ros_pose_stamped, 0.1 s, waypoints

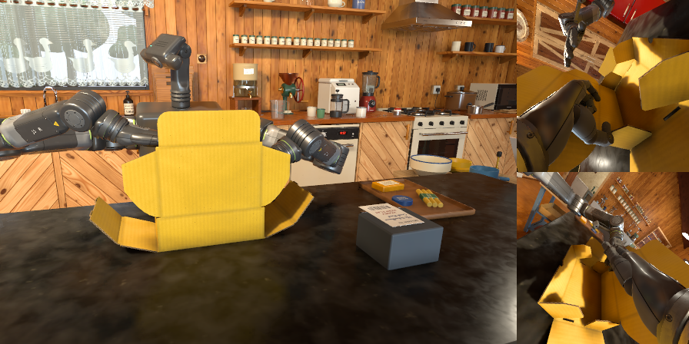R 471 -72 132, 12 34 -93, 10 93 36, 30, tips 56 104 75, 27 144 97, 4 153 102, -18 145 97, -40 123 85. L 557 73 79, 40 -40 -82, 15 92 -37, 30, tips 16 -16 107, 16 -78 108, 6 -43 75, -10 -41 66, -21 -39 59. Base. Camera 1272 -116 353, -92 29 -27, 30 95 1
right_pose: {position: {x: 0.4715, y: -0.0718, z: 0.1318}, orientation: {x: 0.061, y: 0.981, z: 0.179, w: 0.053}}
right_gripper: {position: 0.0297}
right_thumb: {thumb_x: 0.0561, thumb_y: 0.1036, thumb_z: 0.0747}
right_index: {index_x: 0.0266, index_y: 0.1436, index_z: 0.0971}
right_middle: {middle_x: 0.0043, middle_y: 0.1531, middle_z: 0.1022}
right_ring: {ring_x: -0.0176, ring_y: 0.1450, ring_z: 0.0975}
right_little: {little_x: -0.0398, little_y: 0.1229, little_z: 0.0854}
left_pose: {position: {x: 0.5567, y: 0.0726, z: 0.0790}, orientation: {x: 0.033, y: 0.955, z: -0.201, w: 0.217}}
left_gripper: {position: 0.0296}
left_thumb: {thumb_x: 0.0155, thumb_y: -0.0158, thumb_z: 0.1070}
left_index: {index_x: 0.0162, index_y: -0.0775, index_z: 0.1076}
left_middle: {middle_x: 0.0064, middle_y: -0.0432, middle_z: 0.0745}
left_ring: {ring_x: -0.0097, ring_y: -0.0405, ring_z: 0.0657}
left_little: {little_x: -0.0213, little_y: -0.0393, little_z: 0.0594}
base: {forward: 0.0000, left: 0.0000, turn_left: 0.000}

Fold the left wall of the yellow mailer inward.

right_pose: {position: {x: 0.4584, y: -0.0780, z: 0.0938}, orientation: {x: 0.008, y: 0.966, z: 0.225, w: 0.127}}
right_gripper: {position: 0.0292}
right_thumb: {thumb_x: 0.0562, thumb_y: 0.1034, thumb_z: 0.0745}
right_index: {index_x: 0.0268, index_y: 0.1436, index_z: 0.0971}
right_middle: {middle_x: 0.0044, middle_y: 0.1532, middle_z: 0.1020}
right_ring: {ring_x: -0.0175, ring_y: 0.1442, ring_z: 0.0983}
right_little: {little_x: -0.0398, little_y: 0.1226, little_z: 0.0857}
left_pose: {position: {x: 0.5595, y: 0.0720, z: 0.0706}, orientation: {x: 0.033, y: 0.954, z: -0.208, w: 0.214}}
left_gripper: {position: 0.0303}
left_thumb: {thumb_x: 0.0178, thumb_y: -0.0130, thumb_z: 0.1071}
left_index: {index_x: 0.0160, index_y: -0.0779, index_z: 0.1077}
left_middle: {middle_x: 0.0064, middle_y: -0.0433, middle_z: 0.0738}
left_little: {little_x: -0.0211, little_y: -0.0393, little_z: 0.0595}
base: {forward: 0.0000, left: 0.0002, turn_left: 0.000}
